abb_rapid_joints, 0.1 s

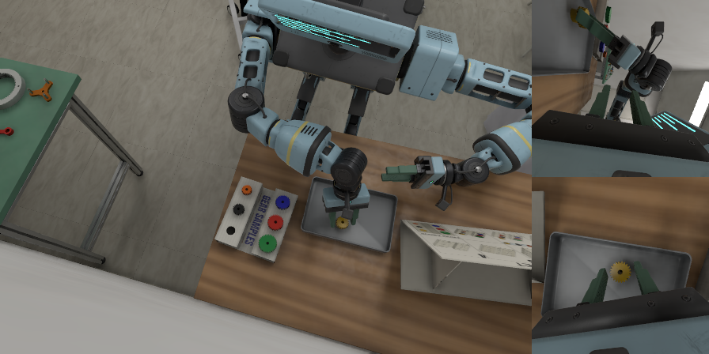R joints 137 -8 -86 71 -103 80 54, 588 155 818, 36 18 -91, 45 -89 0, 47. L joints 67 94 -33 130 9 33 -12, 453 226 912, 34 -94 -1, 1 -1 100, 36. Torso joints 197. Base. Camera 887 71 1792, -34 -16 -93, -34 94 -3
T_ROB_R: MoveAbsJ [137.4,-7.7,-86.4,71.1,-102.5,80.4,53.5], vmax, fine, tool0;
T_ROB_R: g_MoveTo 47.1;
T_ROB_L: MoveAbsJ [66.6,94.1,-32.9,129.9,9.0,32.6,-11.7], vmax, fine, tool0;
T_ROB_L: g_MoveTo 35.7;
Set_torso [196.6];
Set_base [0.0,0.0,0.0];

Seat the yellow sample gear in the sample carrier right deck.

T_ROB_R: MoveAbsJ [137.2,-7.6,-86.5,71.3,-102.7,80.3,53.7], vmax, fine, tool0;
Set_base [0.0,0.1,0.0];
